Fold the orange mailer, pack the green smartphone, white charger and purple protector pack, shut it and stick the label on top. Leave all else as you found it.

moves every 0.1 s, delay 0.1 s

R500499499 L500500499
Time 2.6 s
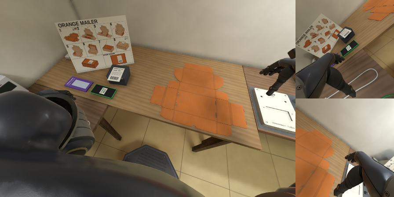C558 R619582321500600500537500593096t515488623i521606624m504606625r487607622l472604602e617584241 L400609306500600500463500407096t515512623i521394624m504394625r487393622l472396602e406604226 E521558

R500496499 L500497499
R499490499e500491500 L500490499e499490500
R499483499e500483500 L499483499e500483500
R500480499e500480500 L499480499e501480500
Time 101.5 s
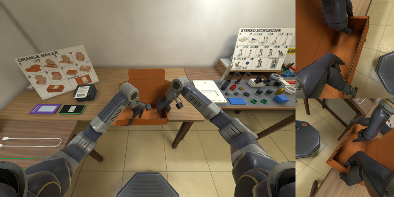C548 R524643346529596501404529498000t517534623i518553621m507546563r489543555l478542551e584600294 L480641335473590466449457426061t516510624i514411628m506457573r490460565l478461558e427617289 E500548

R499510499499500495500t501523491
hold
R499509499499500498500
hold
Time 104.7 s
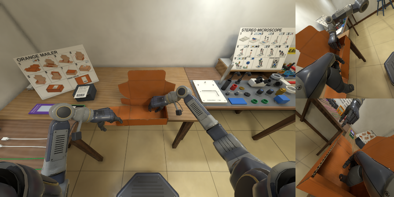C548 R506645351479597514402479499010t515529624i516565625m506543575r490540566l478539560e580614282 L448631315517598506408518464051t516498624i515408625m506457574r490460566l478461559e414628245 E500548

R500514499 L481515493503509493500
R500514499 L486520510501507498500
L492524528499505503500
R498513500t502495502 L499516537498503505500
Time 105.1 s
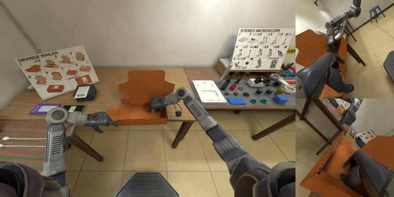C548 R507645352480597515402480500007t514532623i516565625m506543575r490540566l478539560e580615283 L443639322519598505406520473051t516498624i515408625m506457574r490460566l478461559e412628247 E500548

Rt502494503 L506503538e475484531
Rt501493503 L516497535498500501500
R497513499t501492503 L523497531497499500500
Rt502491503 L530498523496499499500i499497500
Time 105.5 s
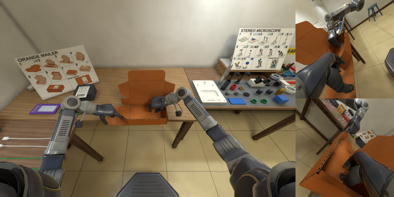C548 R507645352480597515402480500008t515532623i516565625m506543575r490540566l478539560e580614283 L449639335517598502405517473050t516498624i516410626m506457574r490460566l478461559e404621261 E500548

L535499512495499498500
Rt502491503 L537500500493500497500
Rt501490503 L535501489492500497500
L529502479492500498500i500498499e508506495
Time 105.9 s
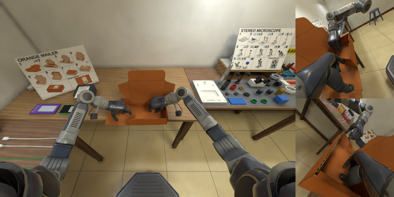C548 R507645352480597515402480500008t515531624i516565625m506543575r490540566l478539560e580614283 L464639335521597491406517471051t515498624i514408626m506457574r490460566l478461559e407621267 E500548

Rt501489502 L521502476494500498500i500498499e506508489
Rt501488502 L503500493502501499500
L486498514509502501500
Rt502488502 L476498522512503502500i501499500
